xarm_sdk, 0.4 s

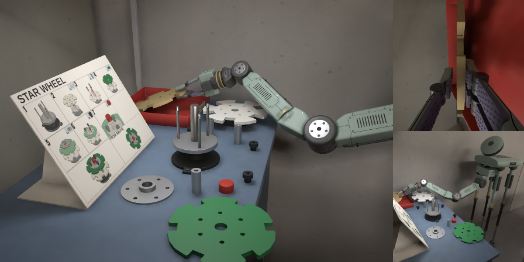R 1073 -185 942, 94 0 -34, -34 0 -94, 16. Base. Camera 616 1149 1380, 26 -88 -39, -96 -28 -1
arm.set_servo_cartesian([1073.1, -185.2, 941.8, -109.9, 0.1, -89.9])
arm.set_gripper_position(111)
base.move(0.0, 0.0, 0.0)

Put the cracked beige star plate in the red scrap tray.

arm.set_servo_cartesian([1065.0, -184.6, 937.7, -120.8, -0.3, -89.8])
arm.set_gripper_position(255)
base.move(0.1, 0.0, 0.0)
